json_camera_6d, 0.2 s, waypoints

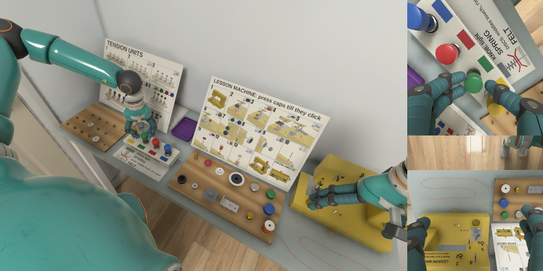R 315 174 417, -6 65 75, -90 -37 25, 126, tips 0 -75 146, 12 74 147, -12 74 147. L -237 -6 760, -6 66 75, -95 20 -25, 27, tips 0 22 145, 12 -21 147, -12 -21 147. Base. Camera 656, 6 -65 -75
{"right": {"position": [0.315, 0.174, 0.417], "rotation": [-0.442, 0.661, -0.606, -0.895, -0.368, 0.252], "gripper": 0.126, "thumb": [0.000, -0.075, 0.146], "index": [0.012, 0.074, 0.147], "middle": [-0.012, 0.074, 0.147]}, "left": {"position": [-0.237, -0.006, 0.760], "rotation": [0.319, 0.725, -0.610, -0.946, 0.204, -0.252], "gripper": 0.027, "thumb": [0.000, 0.022, 0.145], "index": [0.012, -0.021, 0.147], "middle": [-0.012, -0.021, 0.147]}, "base": [0.000, 0.000, 0.000]}

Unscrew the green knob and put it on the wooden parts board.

{"right": {"position": [0.315, 0.174, 0.417], "rotation": [-0.442, 0.661, -0.607, -0.895, -0.368, 0.252], "gripper": 0.126, "thumb": [0.000, -0.075, 0.146], "index": [0.012, 0.074, 0.147], "middle": [-0.012, 0.074, 0.147]}, "left": {"position": [-0.237, -0.006, 0.760], "rotation": [0.327, 0.723, -0.608, -0.943, 0.210, -0.258], "gripper": 0.020, "thumb": [0.000, 0.018, 0.145], "index": [0.012, -0.016, 0.147], "middle": [-0.012, -0.015, 0.147]}, "base": [0.000, 0.000, 0.000]}
